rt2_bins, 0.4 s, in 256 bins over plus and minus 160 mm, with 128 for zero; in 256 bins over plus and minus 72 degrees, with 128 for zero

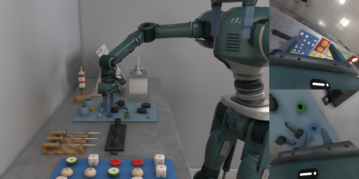R 556 -220 927, 0 -1 -100, 66 75 -1, 45. L 351 348 1294, 0 0 -100, 0 100 0, 110. Base. Camera 763 942 1341, -26 -93 -27, -96 27 0

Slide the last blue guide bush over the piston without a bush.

0 127 128 110 128 128 128 158 128 128 128 128 128 128 0 128 128 128
